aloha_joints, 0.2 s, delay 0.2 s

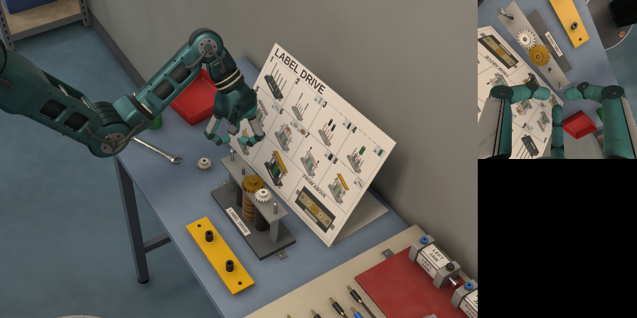R joints 2 28 94 -36 -101 -129, 538 -80 219, 0 0 -100, -39 92 0, 25, tips 0 -21 137, 18 10 136, -18 10 136. Torso joints 839. Base. Camera -37 -922 1263, 39 56 -74, 82 -57 1
[0.037, 0.490, 1.649, -0.630, -1.755, -2.249, 0.17, 0.000, -0.021, 0.137, 0.018, 0.010, 0.136, -0.018, 0.010, 0.136, 0.839, 0.000, 0.000, 0.000]

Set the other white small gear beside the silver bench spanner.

[0.234, 0.515, 1.561, -0.554, -1.617, -2.338, 0.17, 0.000, -0.021, 0.136, 0.018, 0.010, 0.136, -0.018, 0.010, 0.137, 0.839, 0.000, 0.000, 0.000]
